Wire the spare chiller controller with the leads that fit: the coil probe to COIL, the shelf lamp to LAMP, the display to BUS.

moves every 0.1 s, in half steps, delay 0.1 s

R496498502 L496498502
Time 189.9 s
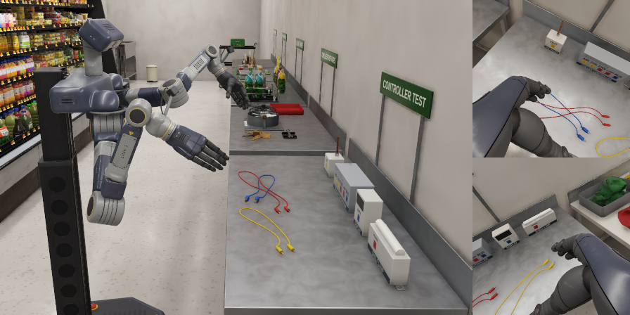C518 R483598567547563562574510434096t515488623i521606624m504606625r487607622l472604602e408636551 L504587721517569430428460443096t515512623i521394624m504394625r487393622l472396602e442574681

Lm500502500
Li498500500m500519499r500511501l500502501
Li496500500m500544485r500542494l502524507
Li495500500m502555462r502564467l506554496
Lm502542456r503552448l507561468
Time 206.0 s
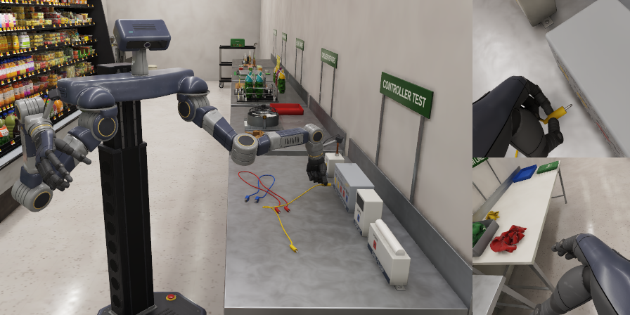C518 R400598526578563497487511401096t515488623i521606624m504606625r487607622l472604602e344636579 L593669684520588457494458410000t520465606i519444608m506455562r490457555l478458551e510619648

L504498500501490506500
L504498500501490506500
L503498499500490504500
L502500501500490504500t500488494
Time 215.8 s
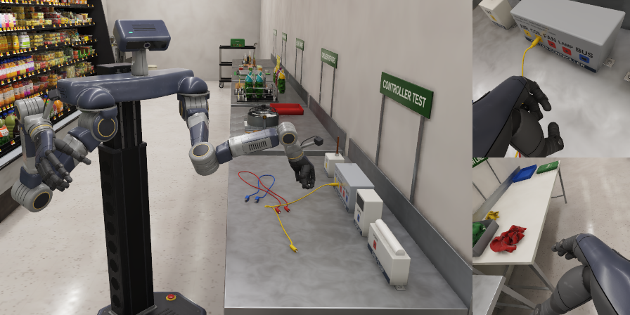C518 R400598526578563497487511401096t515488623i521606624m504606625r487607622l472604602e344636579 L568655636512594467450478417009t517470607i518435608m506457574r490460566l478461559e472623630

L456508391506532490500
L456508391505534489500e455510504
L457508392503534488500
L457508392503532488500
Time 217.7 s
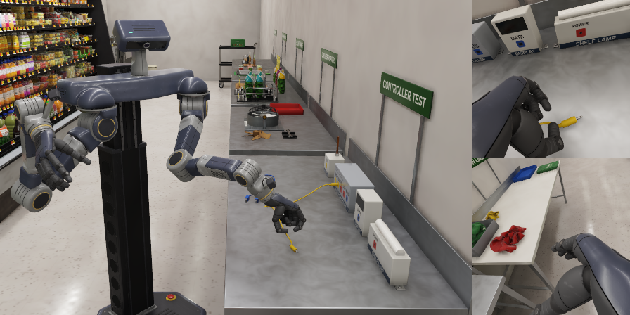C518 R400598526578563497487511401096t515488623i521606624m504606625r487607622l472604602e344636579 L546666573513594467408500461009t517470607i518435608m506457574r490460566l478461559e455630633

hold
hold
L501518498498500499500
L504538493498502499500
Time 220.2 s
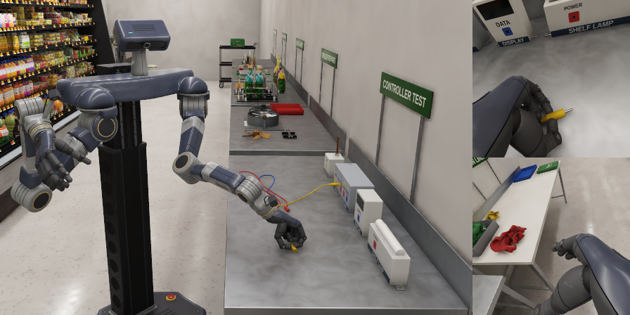C518 R400598526578563497487511401096t515488623i521606624m504606625r487607622l472604602e344636579 L547679570514593467407500462000t518465606i519443607m506456567r490460560l479461555e460633634

Li502508496m500500497r500499497l500499498
L501484503t501490495i502510495m500500497l500499498
L501456503i502511494l500499498
L500434514500498500500t501488494m500499498r499499498e484478488
L504424535499494502500i502511494l500499499
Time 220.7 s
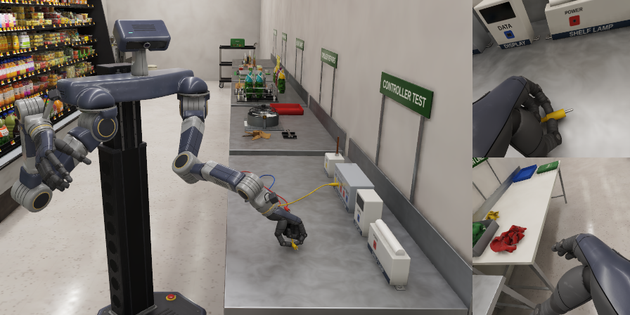C518 R400598526578563497487511401096t515488623i521606624m504606625r487607622l472604602e344636579 L548675570514593467407500462000t518465606i519444607m507456564r491459558l479460552e460632634

L507438566500488504500
L515468600497480508500
L519492619497476508500t502486492i503514492r500498499e484516511
L519498623497474508500t502483490i503516490e486514510
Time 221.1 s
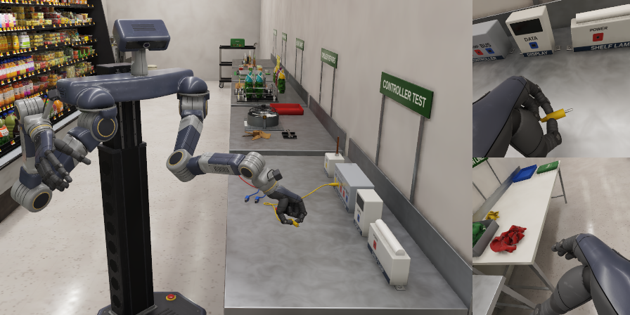C518 R400598526578563497487511401096t515488623i521606624m504606625r487607622l472604602e344636579 L549662584514593467412497453000t518465606i519444608m506455563r490458556l478459551e455630633

L518500625497474508500t503481488i504518488e496514510
L518500625496476510500t503478486i505520486e502512508
L518500625496476510500t503481489i504518488e511508505
L518500625497474508500t503479487i505520486e517506504
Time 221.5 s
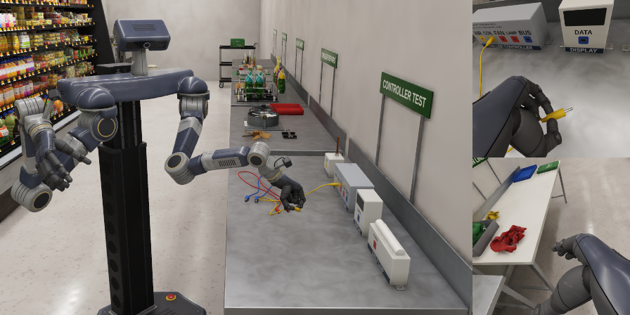C518 R400598526578563497487511401096t515488623i521606624m504606625r487607622l472604602e344636579 L553662611514593467422490438000t518464606i519444608m506455563r490457556l478459551e453634635

L519500626497474508500t502482490i504517489m500499499l500499499e523504501
L520500624496474507500t502487493i503513492m500499498r500499499e532502499
L519500623496474507500t501488494i502511493m500499499e539500499
L518500625496474507500e546496498
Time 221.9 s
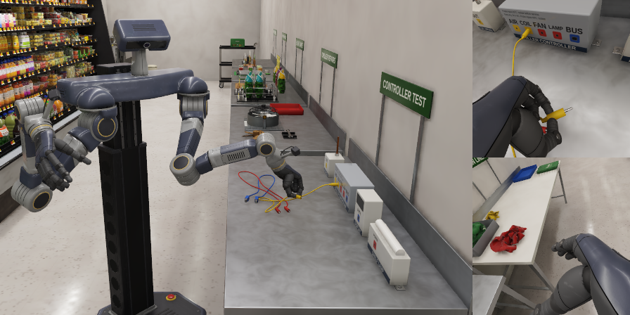C518 R400598526578563497487511401096t515488623i521606624m504606625r487607622l472604602e344636579 L558662639515593467437483424000t518464606i519444608m506454562r490457555l478458550e458635636

L518500625494476506500m500500501
L518502625494476506500
L518502625494474506500
L519502623492474505500t505488493r500501501
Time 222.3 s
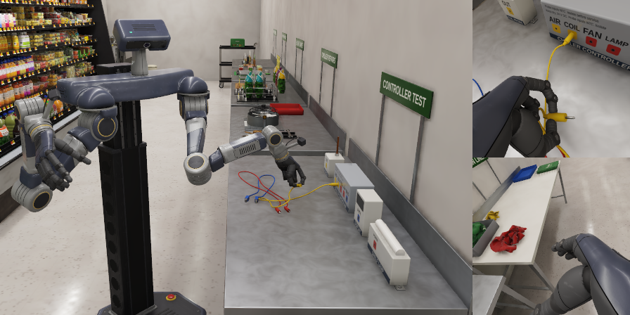C518 R400598526578563497487511401096t515488623i521606624m504606625r487607622l472604602e344636579 L561662666517592466454477414000t516464606i526446607m506454562r490456555l478458550e470634636

L518502625492474505500
L518502625492474505500e593480526
L517504622492476505500i495511493m500501500e594478534
L516504624493476503500t506486491i496512492e592482549
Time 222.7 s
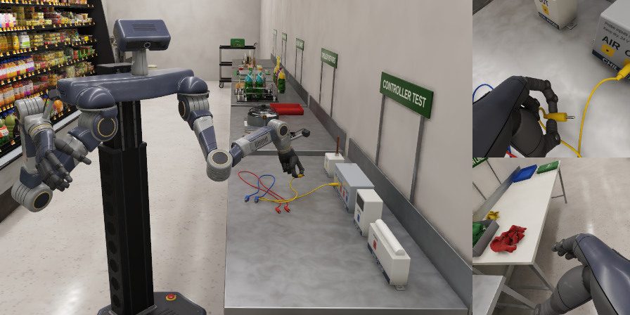C518 R400598526578563497487511401096t515488623i521606624m504606625r487607622l472604602e344636579 L566663694520591464473470409000t516464606i526446607m506454562r490457556l478458550e490631641

L518502625493474503500t505487493i496511493e590480560
L518502625492474502500e586478569
L519504623492474502500t503485492i502513492l500501501e579478577
L521506620493476500500t502483490i502516490e572478584
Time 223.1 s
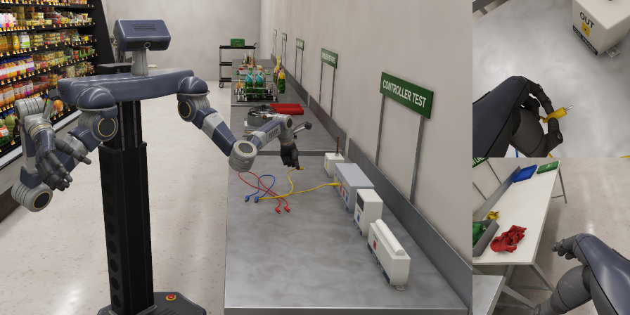C518 R400598526578563497487511401096t515488623i521606624m504606625r487607622l472604602e344636579 L570664721525589462491463408000t520465606i520444608m506455562r490457556l478458550e510626654

L530512605493478500500t503480488i503518488e559480583
L547518579496482500500t503478486i505519486e544482576
L553520550498490499500t503476484i505521484
L545518522t503476483i506522483
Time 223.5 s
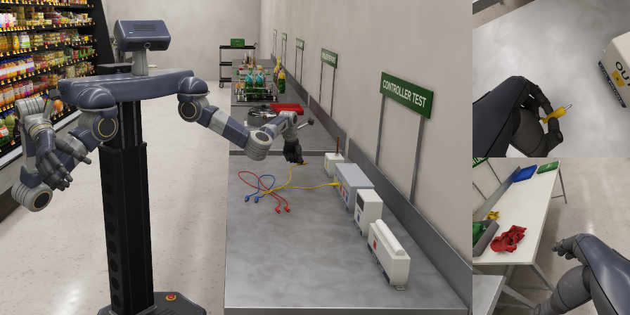C518 R400598526578563497487511401096t515488623i521606624m504606625r487607622l472604602e344636579 L578666744530587461507458410000t520464606i519444608m506455562r490457556l478458551e524621672

L529512502
L511504498t502477484i505521484
L500500500t501481488i504518488m500499499r500499499l501499499
Lt501485491i503514491m500499498r499499498l500499498
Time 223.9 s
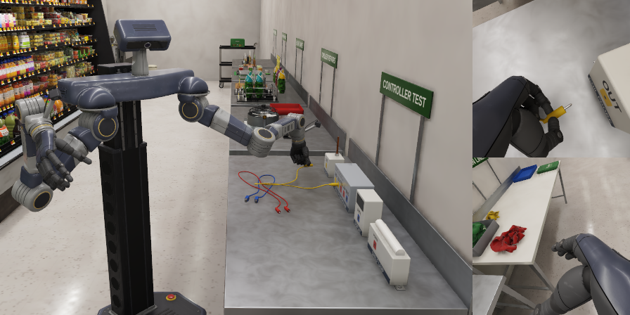C518 R400598526578563497487511401096t515488623i521606624m504606625r487607622l472604602e344636579 L585669746531587462508458410000t520464606i519444608m506455562r490457556l478458551e526620677

Lt501489494i503511494m500499499l500499499
hold
Li500513492m500501501r500500501
L498500499t502487493i494512491l501501501
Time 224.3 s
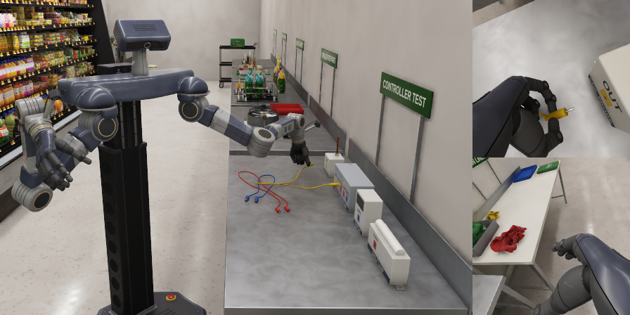C518 R400598526578563497487511401096t515488623i521606624m504606625r487607622l472604602e344636579 L585669747531587462508458410000t519465607i527445608m506454561r489456554l477457550e526621677

hold
Li500512493m500500501
hold
hold
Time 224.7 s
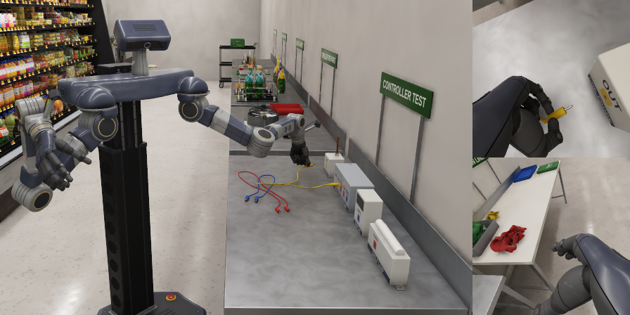C518 R400598526578563497487511401096t515488623i521606624m504606625r487607622l472604602e344636579 L584669746531587462508458410000t520464606i520444608m506455562r490456556l478458551e526621677

hold
hold
hold
hold
L522498502500508504500
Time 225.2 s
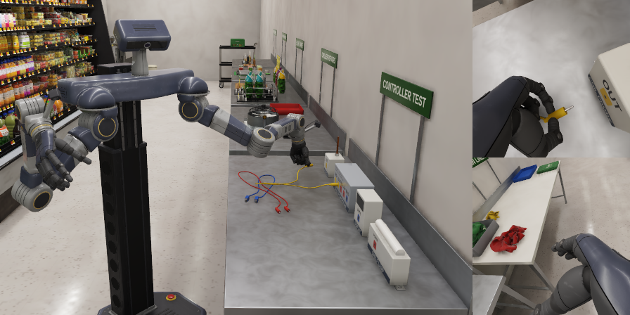C518 R400598526578563497487511401096t515488623i521606624m504606625r487607622l472604602e344636579 L584669746531587462508458410000t520464607i521444609m506455563r490456556l478458551e526621677

L546496503500516507500
L547496504498516506500
L538498503500512504500
L529498502
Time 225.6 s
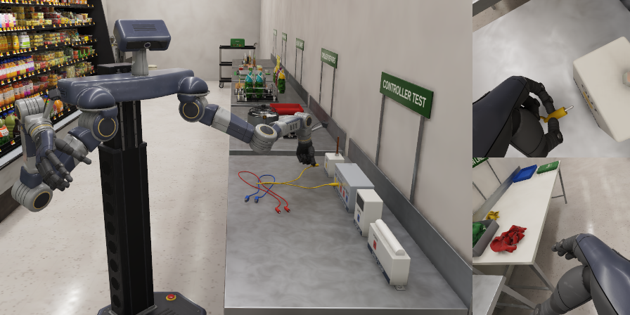C518 R400598526578563497487511401096t515488623i521606624m504606625r487607622l472604602e344636579 L592669746524588459501457410000t520464607i521444609m506455563r490456556l478458551e528618684

L518498502
L513496501
L512498500t502488493i500512491
L510498499t503485491i500515489
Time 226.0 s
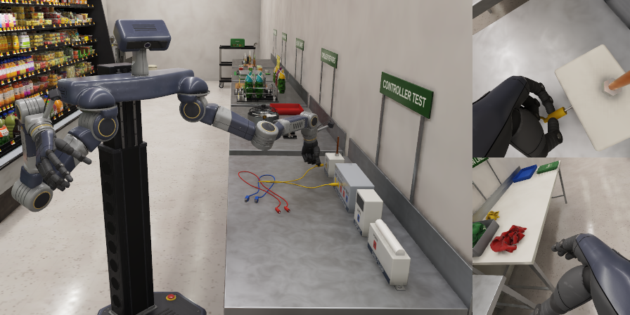C518 R400598526578563497487511401096t515488623i521606624m504606625r487607622l472604602e344636579 L597669747522589459500458409000t519464606i521444609m506455563r490456556l478458551e530616688

Lt504483490i502517488
Lt505480488i504518487
Lt505478486i504520485
Lt506476484i506522483
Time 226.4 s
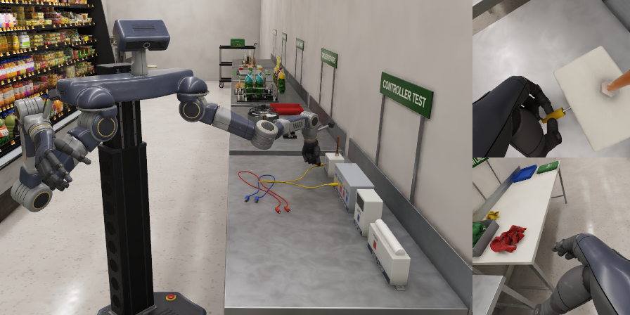C518 R400598526578563497487511401096t515488623i521606624m504606625r487607622l472604602e344636579 L597669747522588459500458409000t518464606i518444608m506455563r490456556l478458551e530616688

Lt506475483i506523482
hold
hold
hold
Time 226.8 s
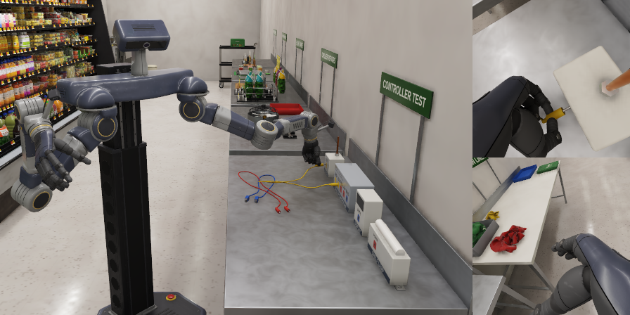C518 R400598526578563497487511401096t515488623i521606624m504606625r487607622l472604602e344636579 L597669747522588459500458409000t518464606i518444608m506455563r490456556l478458551e530616688

hold
L493500500
L483500501
L486502500
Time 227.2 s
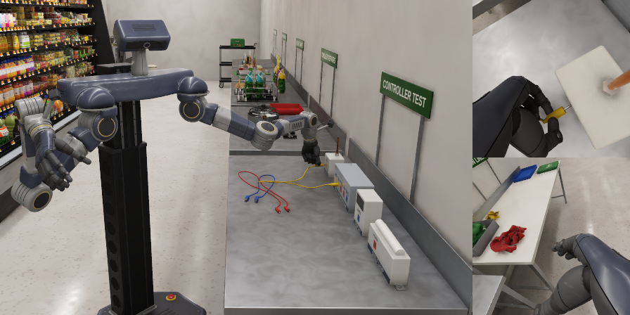C518 R400598526578563497487511401096t515488623i521606624m504606625r487607622l472604602e344636579 L596669747523588459499458409000t521464606i519444608m506455563r490456556l478458551e530616687

Lt502480487i505519485
L494498501t501484490i504516488m500499498r500499499l500499499
Lt500488493i503512492
Lt499489494i502511493m500500499r500500499
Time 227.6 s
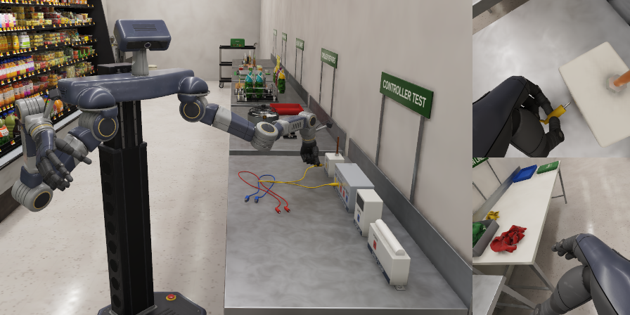C518 R400598526578563497487511401096t515488623i521606624m504606625r487607622l472604602e344636579 L595669747522588459500458409000t522464606i519444608m506454562r490456555l478458550e529617686

Lm500501501l501500500
hold
Li497513490r500500501l501501501
hold
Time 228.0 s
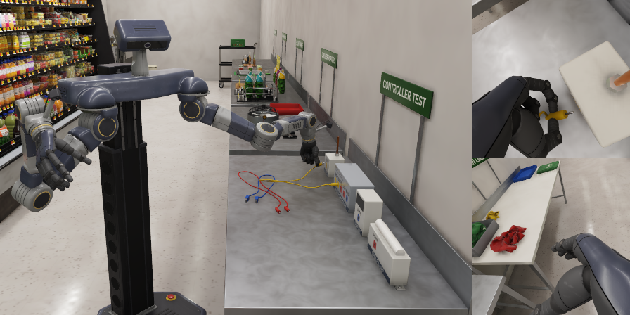C518 R400598526578563497487511401096t515488623i521606624m504606625r487607622l472604602e344636579 L595669747522588459500458409000t518465607i526445608m506455562r490456555l478457550e529617686

Lt504488493
Li500512492
hold
hold
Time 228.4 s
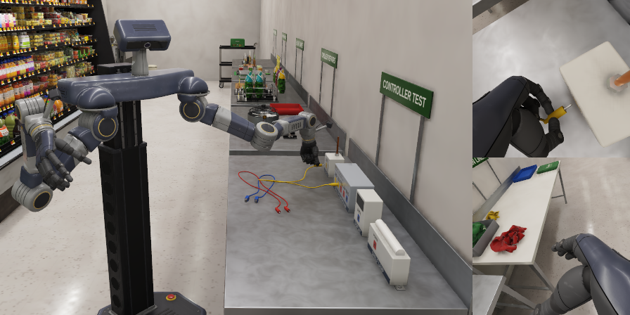C518 R400598526578563497487511401096t515488623i521606624m504606625r487607622l472604602e344636579 L595669747522588459500458409000t521465606i520444608m506455562r490456556l478458551e529617686

L499498502499504497500
L499498502499508494500
L499500502499510494500
L496500502499510494500
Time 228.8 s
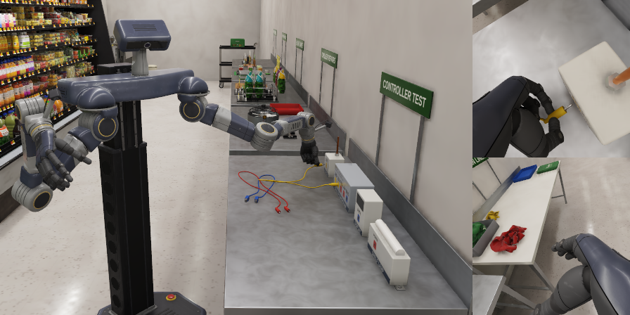C518 R400598526578563497487511401096t515488623i521606624m504606625r487607622l472604602e344636579 L595669747523588458495458410000t521465606i520444608m506455562r490456556l478458551e529617686

L496498502499508494500
L497498501499508494500e500496496
L499498502499508494500
L499498502499508494500
